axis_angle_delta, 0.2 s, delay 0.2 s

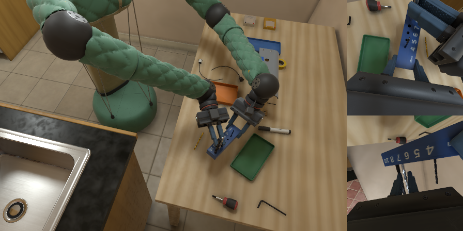R 984 -118 149, 85 -49 -22, 50 87 0, 14. L 979 -16 103, 2 -53 -85, -100 -4 1, 42. Camera 1144 -479 895, -40 36 -84, 68 74 -1

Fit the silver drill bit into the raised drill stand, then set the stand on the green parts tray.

right position: -0.3 0.2 0.1; rotation: -0.60 -0.80 -0.08 0.1
left position: 0.0 0.0 0.1; rotation: -1.00 -0.06 -0.02 0.4; gripper: 3.2
